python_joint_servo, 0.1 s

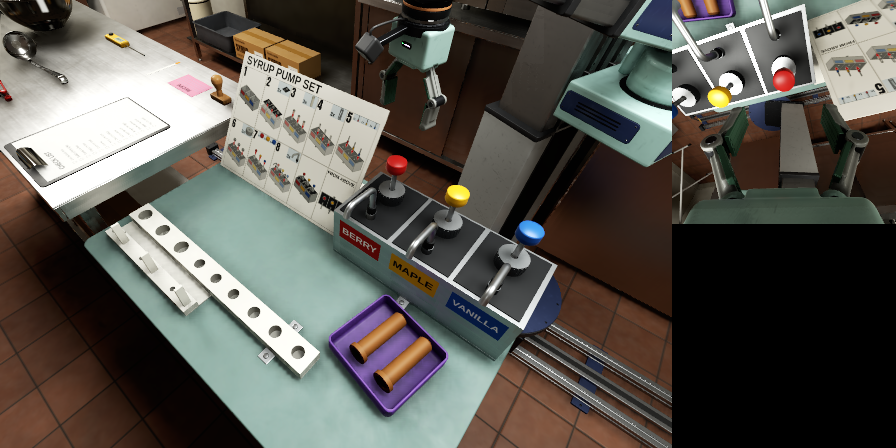R joints 101 105 96 96 0 -105 163, -69 -620 324, 0 0 -100, -99 -11 0, 80. Torso joints 705. Base. Camera 323 -987 634, -57 35 -75, 50 86 2
arm.servo_j([1.759, 1.827, 0.096, 0.096, -0.002, -1.825, 2.844])
arm.gripper.move(0.080)
torso.move(0.705)
base.move(0.000, 0.000, 0.000)

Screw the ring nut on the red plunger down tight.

finish()
